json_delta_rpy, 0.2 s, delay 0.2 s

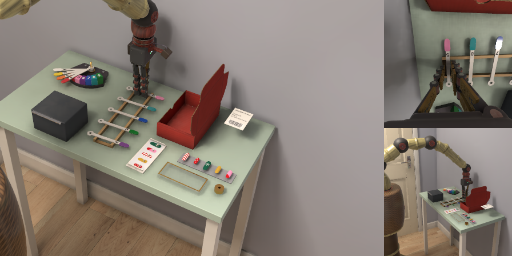R 789 32 30, 1 0 -100, -97 -22 -1, 16. Camera -262 -800 1043, 65 39 -66, 57 -82 8

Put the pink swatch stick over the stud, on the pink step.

{"arm": {"position": {"x": 0.1, "y": 0.3, "z": 0.3}, "grip": 0.00}}
